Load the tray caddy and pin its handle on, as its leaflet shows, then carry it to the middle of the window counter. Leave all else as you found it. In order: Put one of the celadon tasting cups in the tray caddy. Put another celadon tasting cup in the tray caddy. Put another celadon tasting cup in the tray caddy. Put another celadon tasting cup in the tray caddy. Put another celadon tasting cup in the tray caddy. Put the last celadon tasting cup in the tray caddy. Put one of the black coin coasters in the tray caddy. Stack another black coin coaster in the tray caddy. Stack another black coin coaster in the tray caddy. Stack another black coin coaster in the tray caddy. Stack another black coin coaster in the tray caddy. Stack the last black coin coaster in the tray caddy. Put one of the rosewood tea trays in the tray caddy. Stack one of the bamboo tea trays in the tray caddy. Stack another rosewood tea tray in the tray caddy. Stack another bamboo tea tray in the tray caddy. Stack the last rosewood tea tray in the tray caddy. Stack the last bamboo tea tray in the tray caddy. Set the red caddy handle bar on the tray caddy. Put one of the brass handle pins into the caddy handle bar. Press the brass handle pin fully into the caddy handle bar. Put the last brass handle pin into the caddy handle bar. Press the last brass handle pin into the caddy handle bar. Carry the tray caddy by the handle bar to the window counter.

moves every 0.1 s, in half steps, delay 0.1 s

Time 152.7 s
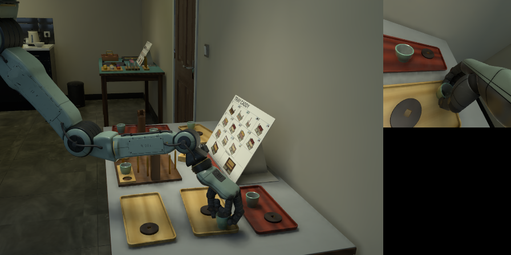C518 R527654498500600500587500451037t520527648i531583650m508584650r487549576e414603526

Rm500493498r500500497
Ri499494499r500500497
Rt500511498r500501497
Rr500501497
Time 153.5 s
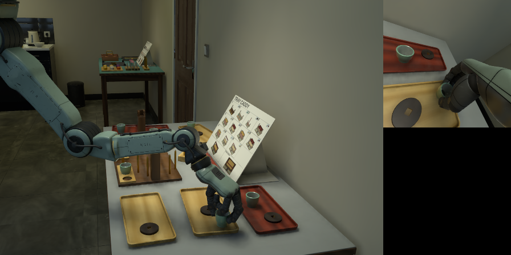C518 R525649499501600500587499451037t520527649i531583650m508584650r487550569e412605527

R424490565t501515497r500502499
R411496575
R406498581
R405498580
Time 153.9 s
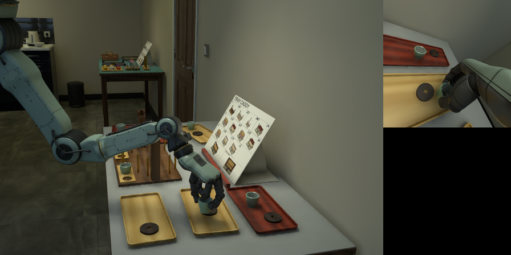C518 R508647514501600500587499451036t520527649i530582650m508583650r486552568e395616535

R403498581
R403496581
R404496582
R404498582
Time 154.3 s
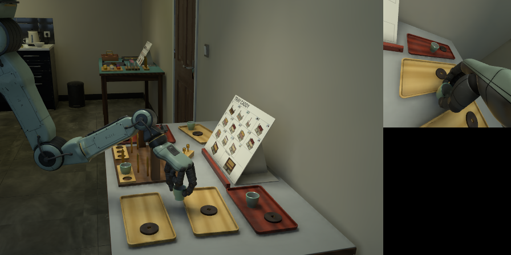C518 R487646531502600499587498451036t520527649i530582650m508583650r486552568e376623541

R403498581501498504500
R403498581
R404498582
R404496582t500515497
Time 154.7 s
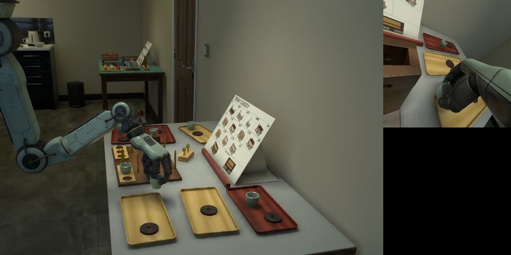C518 R465645549501600499587499451036t520527649i530582650m508583650r486552568e359626542

R405496580
R411498575
R422502566
R448514544
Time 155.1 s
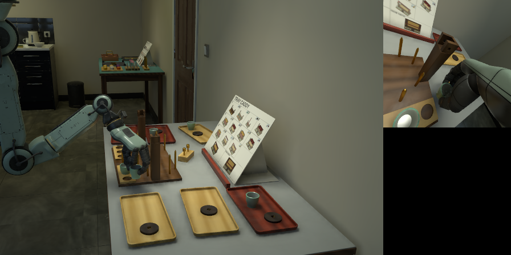C518 R445644566501600499587499451036t519527649i530582650m508583650r486552568e349627539

R474522522
R490516510
R497506502
hold
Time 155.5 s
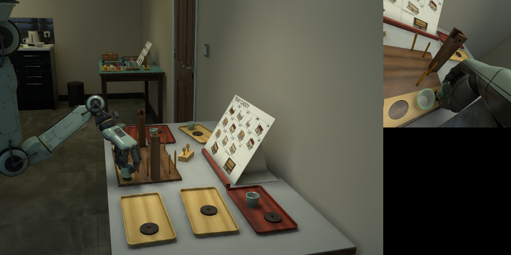C518 R440647571500600500587500451036t519527649i530582650m508583650r486552568e347627537

hold
R500510500
R503520500
R503522500
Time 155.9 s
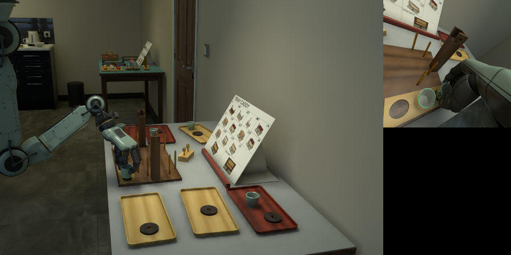C518 R440649571500600500587500451036t519527649i530582650m508583650r486552568e347627537

R500516500
R500508500
R500502500
hold
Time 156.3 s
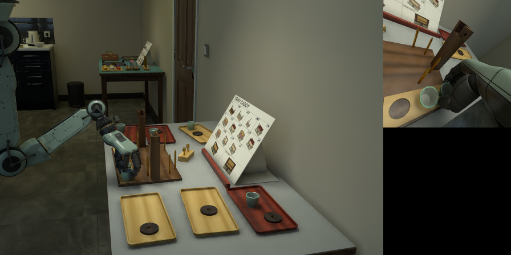C518 R440652571500600500587500451036t519527649i530582650m508583650r486552568e346627537

hold
Rt500511498i500495499m500494498
Rt500504499i500498499m500498499
Rt500499500i500501500m500501500
hold
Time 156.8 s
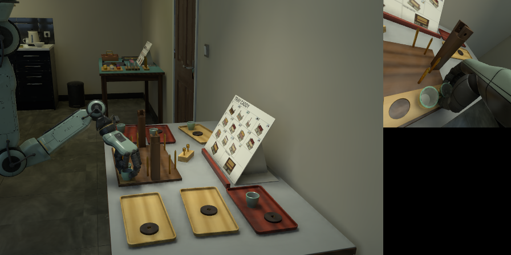C518 R440652571500600500587500451037t519526649i531582650m508584650r486552568e346627537

Ri500501500m500501500
Rt500499500i500501500m500501500
Rt500497500i500504500m500503500
Rt500493500i500508500m500507500r500498503
Rt500493500i500509500m500508500r500497507
Rt500496500r500497508
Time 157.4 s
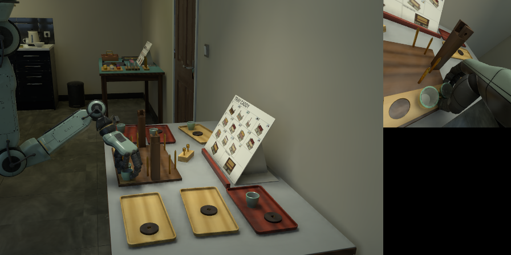C518 R440652571500600500587500451052t519520649i531591650m508591650r487550571e346627537

Rr500498508
hold
R500496500r500500503
R498474501r500500502
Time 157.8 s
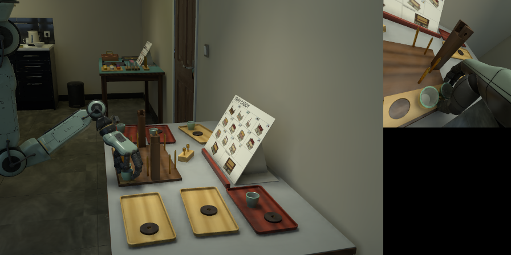C518 R440652571500600500587500451056t519519649i531593650m508594650r487548578e346627537

R498450504m501500500
R496440515502496499500
R491440532502492499500t501499500i500501500m500501500
R481446562502484496500m500501500
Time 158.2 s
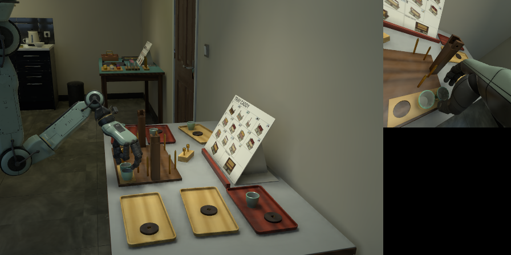C518 R439639575501600501589499454056t519518649i531594650m508594650r487548580e351627540

R474450588504476495500
R469450599506474495500
R468450604506474495500
R468452604506472495500
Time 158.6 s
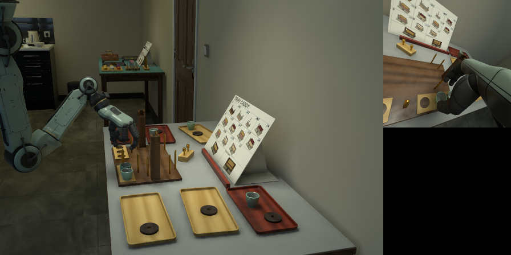C518 R433628596506600504596496471057t520518649i531594650m508594650r487548580e356626547

R468450604506472495500
R468450604508472494500
R468452604508472494500
R470450603508472494500
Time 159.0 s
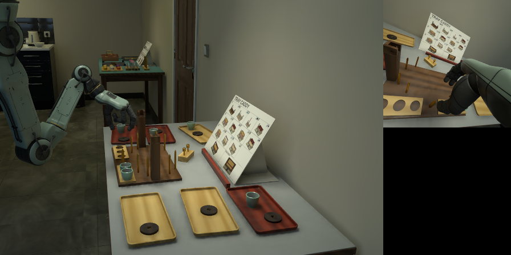C518 R426617619510599510599491492057t520518649i531594650m508594650r487548580e360624559

R470450603506472495500
R472454606506470495500
R478460610506470495500
R490476613505468496500
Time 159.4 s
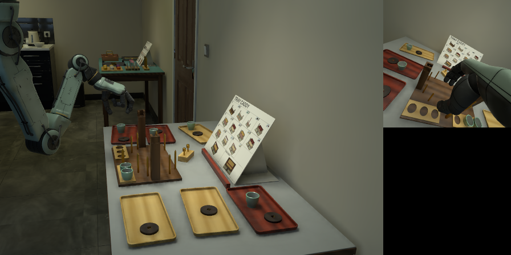C518 R420607643511598516598487513057t520518649i531594650m508594650r487548580e363620573

R507494615500468497500
R526518611497468500500
R543538603496468501500
R556554593494472502500
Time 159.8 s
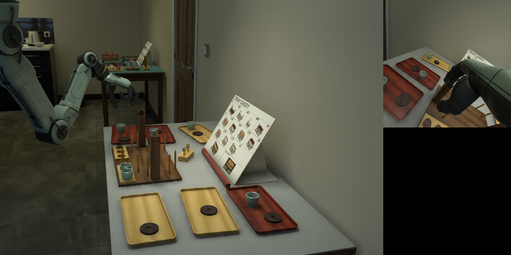C518 R424610668508599515592487537057t520518649i531594650m508594650r487548580e369614584

R561562584494474502500
R562562579494476502500
R560560575494478502500
R553556567494478502500
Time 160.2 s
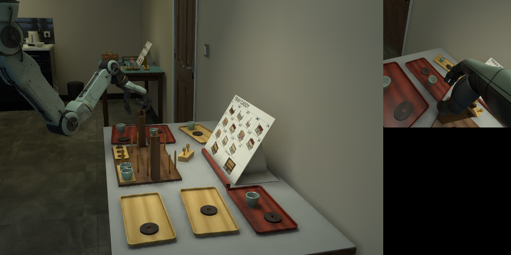C518 R437623686503600508583493555057t520518649i531594650m508594650r487548580e377607593

R549550561496480501500
R546546558496482501500
R541544551496484501500
R537540545497486500500
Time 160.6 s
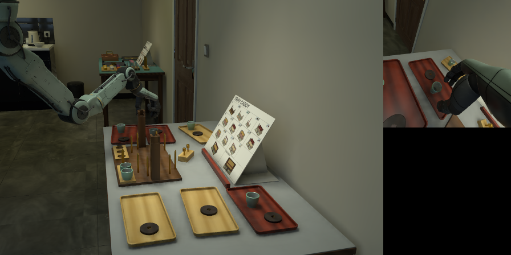C518 R446633698500600502575499567057t520518649i531594650m508594650r487548580e385597601

R533538540497488500500
R523536527500492500500
R512534513502496499500
R505524504
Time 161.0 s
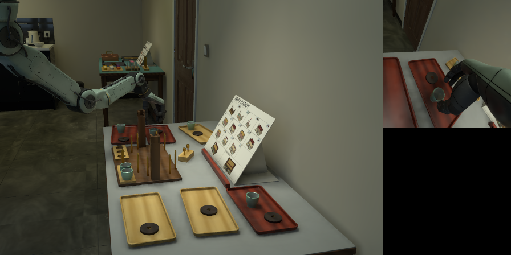C518 R451641705500600500570501572057t520518649i531594650m508595650r487548580e390590606

hold
hold
hold
R503526500
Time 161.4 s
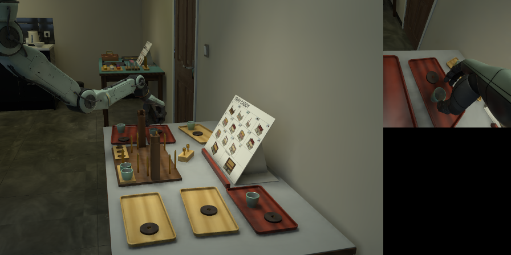C518 R452642705500600500570500572057t520518649i531594650m508594650r487548580e390591606

R503550500
R502554499498500501500
R500542500
R500522500
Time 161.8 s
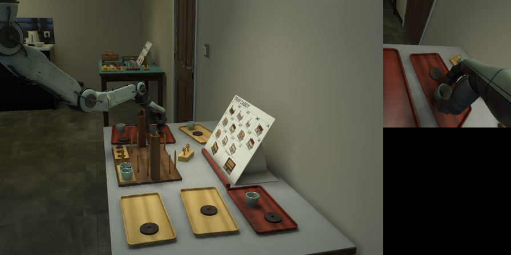C518 R452653705500600499570501572057t520518649i531594650m508595650r487548580e390589607

hold
hold
Rt500502500i500498500m500498500
Rt500506500i500494500m500495500
Rt500509500i500491500m500491500
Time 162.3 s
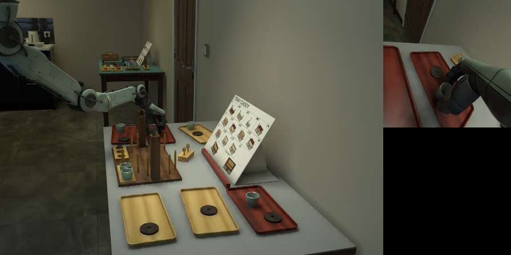C518 R452654705500600499570501572054t520519649i531592650m508593650r487548580e390590607

Rt500511500i500489500m500489500
Rt500511500i500494500m500489500
Rt500504500m500495500
Rt500501499i500496499m500499499
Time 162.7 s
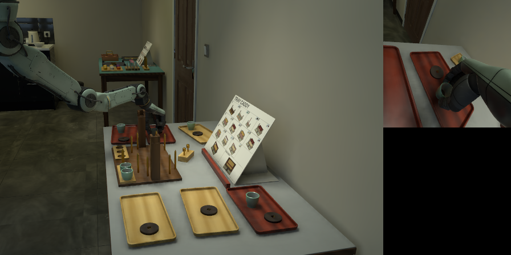C518 R452654705500600500570501572038t520527649i531585651m508583651r487548580e390590607

Rt500507498i499493498m500497498r500501498
Rt501514497i499491498m500494498r500500496
Rt501516497m500494498
Rt502516497i499492498m499494498r500500496
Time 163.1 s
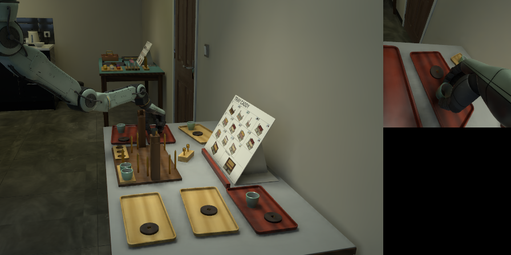C518 R452654705500600499570501572036t519527649i531583650m508582650r487548576e390590607

Ri499491498r500500497
Rr500500497
Rm500494498r500501497
hold
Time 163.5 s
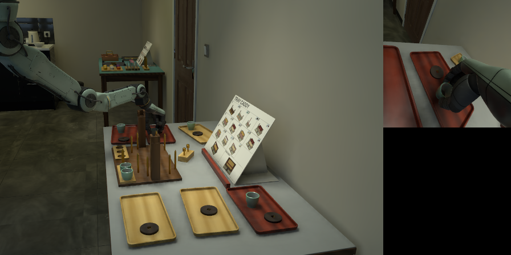C518 R452654705500600499570501572036t519527649i531583650m508582649r487549573e390590607

R499496498r500501497
R494474495500498500500
R484452489500494500500r500501497
R467450480500488500500
